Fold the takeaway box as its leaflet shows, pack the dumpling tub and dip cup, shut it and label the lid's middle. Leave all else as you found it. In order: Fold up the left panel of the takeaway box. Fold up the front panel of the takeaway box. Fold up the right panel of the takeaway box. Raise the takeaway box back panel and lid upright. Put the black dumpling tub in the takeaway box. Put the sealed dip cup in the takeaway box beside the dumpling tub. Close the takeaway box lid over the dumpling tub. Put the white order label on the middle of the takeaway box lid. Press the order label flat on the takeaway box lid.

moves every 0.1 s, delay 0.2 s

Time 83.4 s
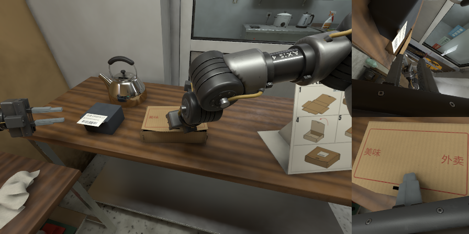C540 R502591350478576561594500534000e574518311 L404580349589521541507406533026e341559251 E507539

R500503496
R500503496
R500503496
hold
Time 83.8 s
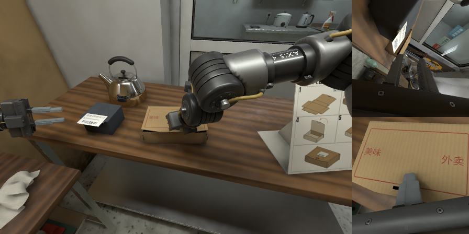C540 R502591349478576561594500533000e574518311 L404580349589521541507406533026e341559251 E507539

R500504497
R500505499
R500507500
R500509500
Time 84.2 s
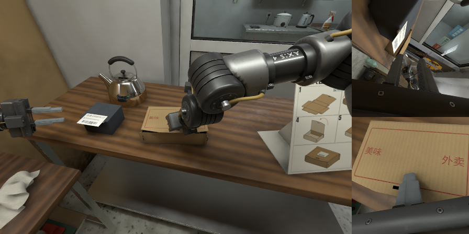C540 R502591348478576561594500533000e574518310 L404580349589521541507406533026e341559251 E507539

R500511501
hold
R500512501
hold
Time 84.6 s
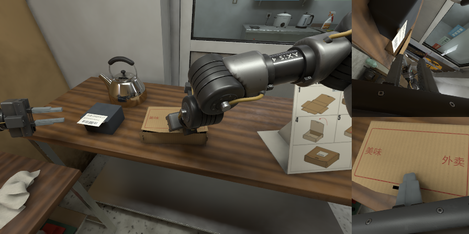C540 R502592349478575562594500533000e574519311 L404580349589521541507406533026e341559252 E507539

hold
R500507501
R500503501
R500500501
R499498504
R496498517
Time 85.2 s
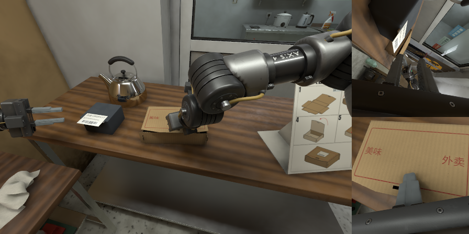C540 R502591348478576561594500534000e574518311 L404580349589521541507406533026e341559251 E507539

R493501530
R493504538
R494505537e495510505
R497506523e496505503
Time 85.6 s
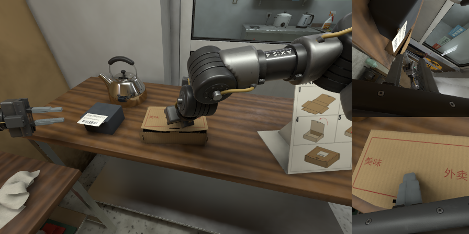C540 R500591357479577561594500534000e573520312 L404580349589521541507406533026e341559251 E507539

R499507508
R500507500
R500507499
R500507498
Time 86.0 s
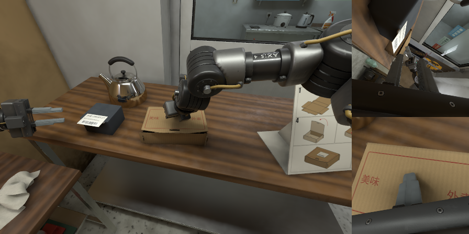C540 R499593365478576561594500534000e572523313 L404580349589521541507406533026e341559251 E507539

R500507496
R500507495
R500507494
R500507493
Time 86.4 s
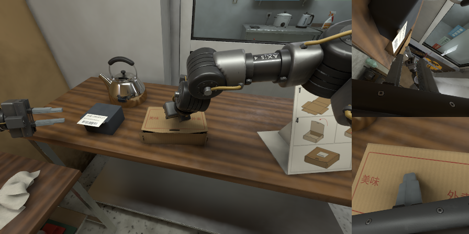C540 R499593364478576562594500533000e572524313 L404580349589521541507406533026e341559251 E507539

R500508494
R501508496
R500509496
R500510497
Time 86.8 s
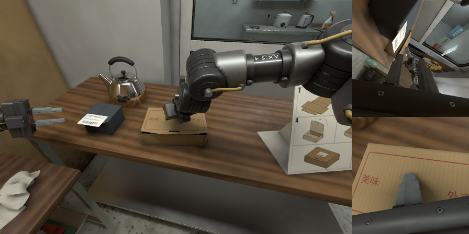C540 R499593363478575562594500533000e572523313 L404580349589521541507406533026e341559251 E507539

R501511498
hold
hold
hold
R500506499
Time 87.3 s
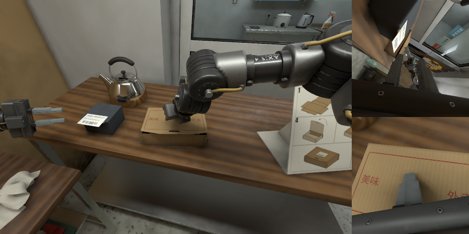C540 R499593363478575563594500533000e572524313 L404580349589521541507406533026e341559252 E507539

R500500500
R500494503
R500490507
R500491517
R501495526
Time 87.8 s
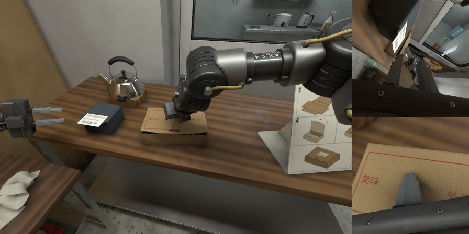C540 R499592363478576561594500534000e572522312 L404580349589521541507406533026e341559251 E507539

R502501530
R501506527
R501510516
R500511506
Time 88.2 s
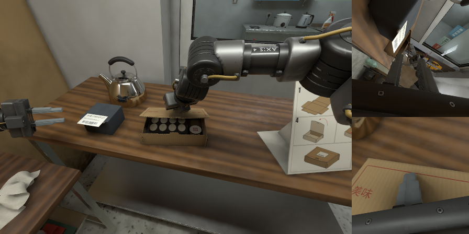C540 R499589372478577561594500534000e571523313 L404580349589521541507406533026e341559251 E507539

R501511500
R501512499
R501512500
R500510499
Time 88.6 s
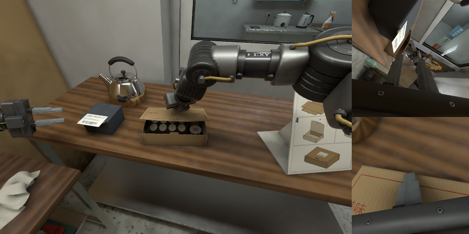C540 R499592377478576561594500534000e570527314 L404580349589521541507406533026e341559251 E507539

hold
R500509497
R500509496
R500509495
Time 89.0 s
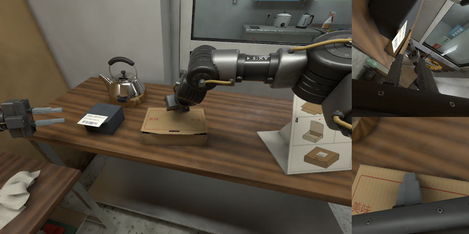C540 R499594377478576562594500533000e571528315 L404580349589521541507406533026e341559252 E507539

R500509494
R500509493
R500508495
R500508495
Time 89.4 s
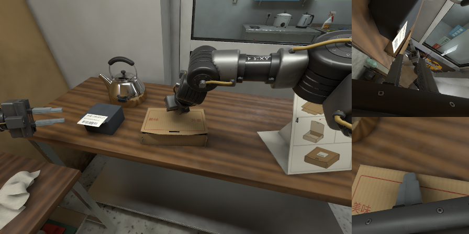C540 R499594376478575562594500533000e571528315 L404580349589521541507406533026e341559251 E507539

hold
hold
hold
R500496497 L504513503
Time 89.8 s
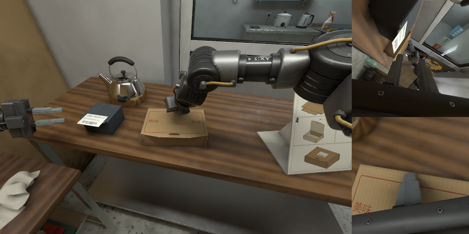C540 R499594375478575562594500533000e571527315 L404580349589521541507406533026e341559251 E507539

R501484498497498499500 L509524506
R503476497498493499500 L515529508
R507480494499487499500 L519525510
R511487491499482499500e529491493 L521516509
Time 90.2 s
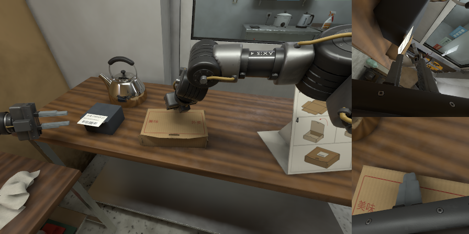C540 R499591374478576561594500534000e571525314 L406585350589521541507406533026e342559253 E507539

R513493491499481499513 L518507508
R512496491498480498500 L511503505
R511497490498480498500 L504502501500500500474
R511497490499479498500
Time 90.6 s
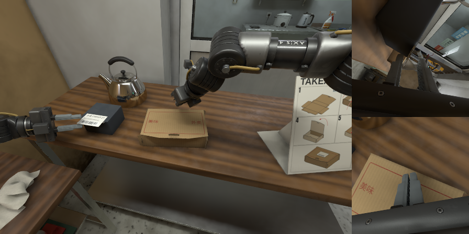C540 R503584371465578552582499557009e581522311 L414591354589521541507406533026e342559260 E507539

R511497490499479499500 L499501500500500502500
R512497490498480499500 L500500500502500508500
R513497490498480498500 L501499500503500515500
R513497490499480498500 L502497500504500519500
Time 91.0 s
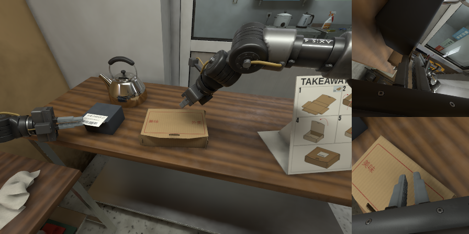C540 R508583367454580539562498578013e592522309 L414592354588523541509406533002e343559260 E507539

R512496490499480498500 L502498500504500519500
R513497490498480499500 L502497500503500514500
R513497490498480499500 L501494500502500508500
R513498491499481498500 L500490500
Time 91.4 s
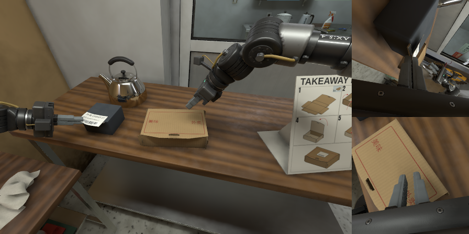C540 R513581363448582523538498593013e597522306 L415590354580542543532409528000e343557260 E507539

R512497491499483498500 L500485499
R509498492499485498500 L499479495
R508498494499488499500 L498475491
R505499496499493499500 L499482493
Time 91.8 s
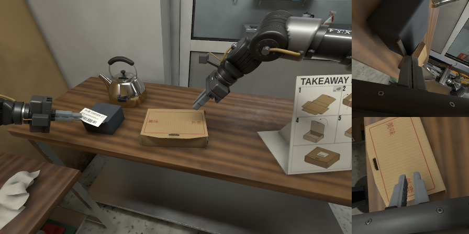C540 R518579359445583508513499599013e599520305 L415585353578545543536411527000e343556261 E507539

hold
hold
hold
hold
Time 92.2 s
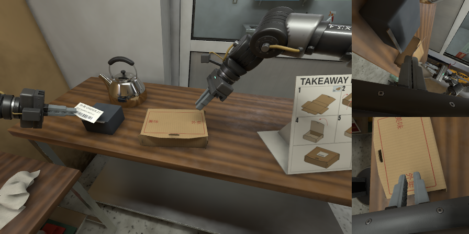C540 R519579357446584502504500600013e598518305 L414579351578545543536411527000e342556259 E507539

hold
L512496500500499501500
L526492500500498501500
L539489501500498502500
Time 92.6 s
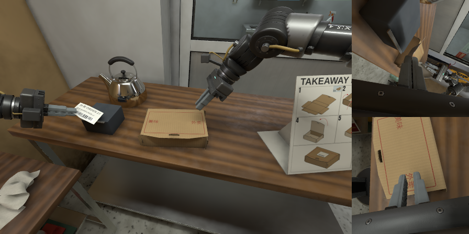C540 R519579358446584502504500600013e598518305 L414579351578545543536411527000e342556259 E507539

L546488501501497502500
L552489501501497503500
R500501500 L555492501501496503500e514481536
L557495501500496503500
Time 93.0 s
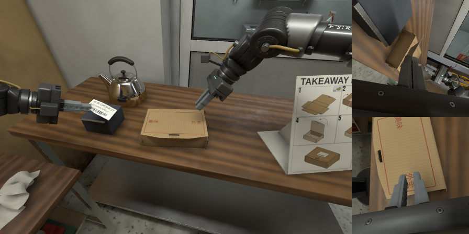C540 R519579358446584502504500600013e598518305 L431574352575547546537412528000e344553265 E507539

L558497501500496502500
L559501500500497502500
L558504500501497503500
L558507501501497503500
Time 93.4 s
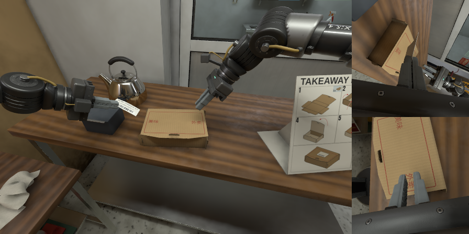C540 R519579358446584502504500600013e598518305 L454572352571550550539413530000e351545282 E507539

L557509501501496503500e548475552
L553512501500496503500e551477547
L549514500500497503500e553481542
L541515500500497502500e547488534
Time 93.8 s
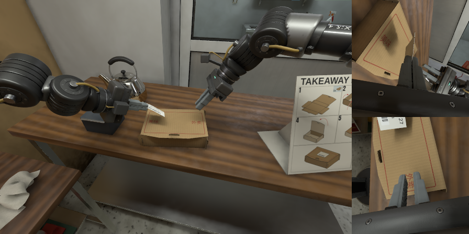C540 R519579358446584502504500600013e598518305 L478575352566552554542415531000e367537303 E507539

L532513500501498501500e540491525
L518509500e524494513
L506504499e508498504
L500501499500500500500e502500501
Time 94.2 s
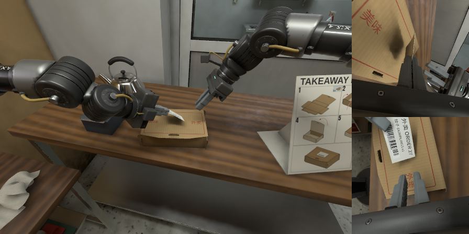C540 R519579358446584502504500600013e598518305 L492580353563553556543416532000e386531318 E507539

hold
hold
L500506501
R499503500 L500511501
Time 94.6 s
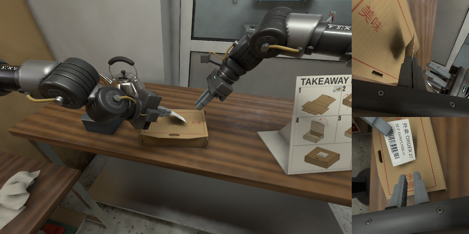C540 R519579358446584502504500600013e598518305 L494581352563554556543416532000e389531319 E507539

R489508499 L499515500
R478515498 L499516500
R469523497 L500516500
R467528497 L500514500
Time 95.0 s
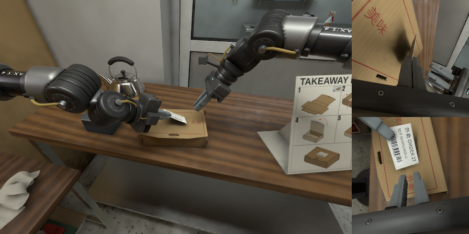C540 R516580357446584502504500600013e597519305 L494585353563554556543416532000e388534320 E507539

R476531498 L500509500
R488530499 L500504500500500500514
R497520499
hold
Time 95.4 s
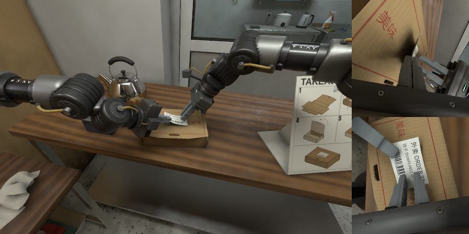C540 R506592357446584502504500600013e590525310 L494589353563554556543416533000e389539321 E507539

hold
hold
hold
hold
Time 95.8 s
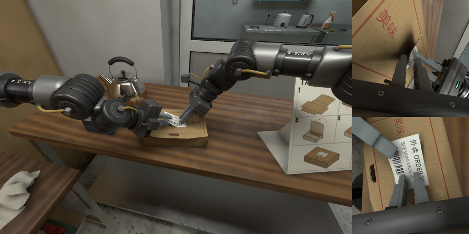C540 R505594357445584503504500600013e590528312 L494589353563554556543416532014e388539321 E507539

hold
hold
hold
L500502502
hold
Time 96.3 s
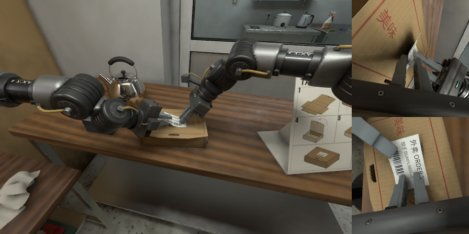C540 R505594357445584503504500600013e590528311 L494589353563554556543416532014e388539321 E507539

hold
hold
L497499498
L494495495
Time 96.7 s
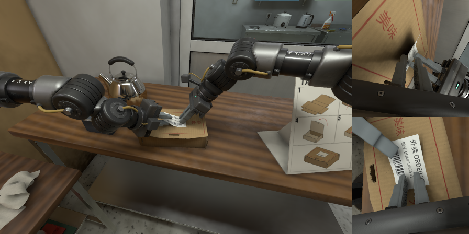C540 R505594357445584503504500600013e590528311 L494589353563554556543416532014e388539321 E507539

L489490490
L484486487
L475483487502502503500
R500504500 L468481489503504505500
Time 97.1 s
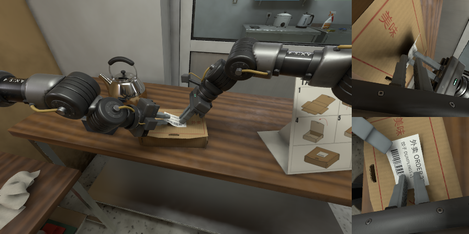C540 R505594357445584503504500600013e590528311 L492587351563554556543416532014e386537319 E507539

R497500500 L463486497505508508500
R492495500 L462492506506511511540e463503467
R482494501 L462496512507512513540
R477496501 L464496512507512513540
